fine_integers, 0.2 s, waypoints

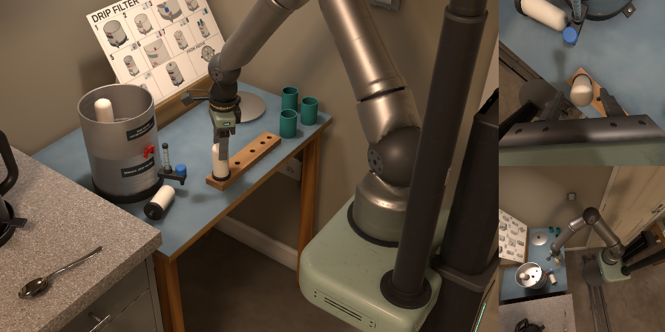R 532 -68 892, 5 7 -100, 76 -65 0, 64. Base. Camera -284 891 1809, 48 -63 -61, -80 -60 -1
53236,-6807,89239,-28192,-12915,-1206,6378,0,0,0

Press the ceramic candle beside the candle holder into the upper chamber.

53331,-6777,87839,-28209,-12907,-1221,6378,0,21,0
